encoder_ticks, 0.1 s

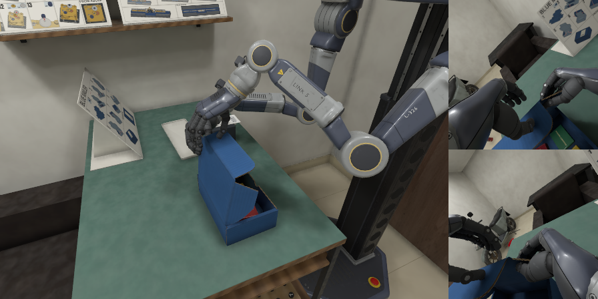R joints -7 17 25 81 65 -61 5, 582 -109 981, 19 94 -27, 98 -20 0, 0, tips 13 35 124, 20 46 122, 5 49 125, -12 52 123, -28 54 110. L joints -13 49 -31 81 3 -88 32, 563 -66 1035, 7 -2 -100, -98 21 -8, 40, tips 18 -23 123, 21 -78 126, 4 -78 125, -13 -79 121, -28 -81 109. Torso joints 645. Base. Camera 732 482 1387, -29 -77 -57, -93 37 -2
1970,2238,2328,2966,2789,1359,2101,0,13,35,124,20,46,122,5,49,125,-12,52,123,-28,54,110,1895,2607,1696,2974,2085,1042,2410,40,18,-23,123,21,-78,126,4,-78,125,-13,-79,121,-28,-81,109,645,0,0,2048

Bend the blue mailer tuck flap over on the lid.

1970,2240,2329,2967,2783,1362,2113,0,21,79,100,20,32,114,5,37,118,-11,43,118,-27,51,109,1903,2556,1680,2972,2037,1095,2440,54,15,-8,124,21,-78,126,4,-78,125,-13,-79,121,-27,-81,109,645,0,0,2048
